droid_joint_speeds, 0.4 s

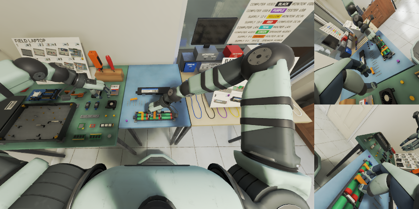R joints 120 12 34 111 -3 -11 -84, 402 16 45, -1 1 -100, -3 100 1, 10, tips 13 28 105, 20 52 105, 5 51 105, -9 36 47. L joints 147 62 30 107 38 -38 -107, 448 277 165, -1 -1 -100, -33 94 0, 24, tips 13 -21 104, 20 -58 105, 5 -57 105, -8 -34 55. Torso joints 690. Base. Head 0 58. Camera 123 2 609, 53 0 -85, 0 -100 0

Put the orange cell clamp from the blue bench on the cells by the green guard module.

[-0.02, -0.02, -0.01, -0.03, -0.02, -0.03, -0.06, 1.00, 0.000, 0.000, 0.000, 0.000, 0.000, 0.000, 0.000, 0.000, 0.000, 0.000, 0.000, 0.000, 0.00, 0.00, 0.00, 0.00, 0.00, 0.00, 0.00, 0.70, 0.000, 0.000, 0.000, 0.000, 0.000, 0.000, 0.000, 0.000, 0.000, 0.000, 0.000, 0.000, 0.000, 0.000, 0.000, 0.000, 0.00, 0.00]
